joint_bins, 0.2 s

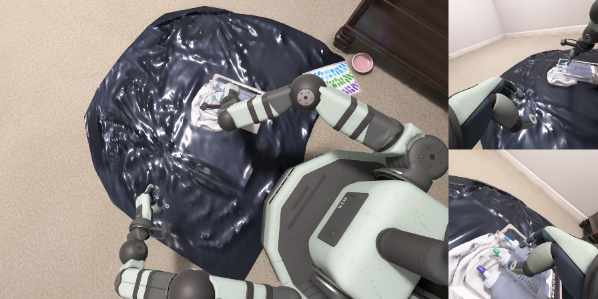R joints 93 1 52 64 75 17 56, 600 -155 97, 28 10 -95, 29 -96 -1, 20, tips 13 17 105, 13 62 105, 5 37 63, -8 34 55. L joints 120 15 -30 82 -70 -12 -3, 538 240 226, -21 -51 -83, -93 37 1, 10, tips 14 -23 91, 15 -56 91, 5 -37 63, -8 -34 56. Torso joints 6. Camera 393 101 1122, 9 -10 -99, -81 -59 -1

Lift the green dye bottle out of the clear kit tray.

123 125 125 118 123 127 124 65 128 128 128 128 128 128 128 128 128 128 128 128 128 128 128 128 128 128 128 33 128 128 128 128 128 128 128 128 128 128 128 128 128
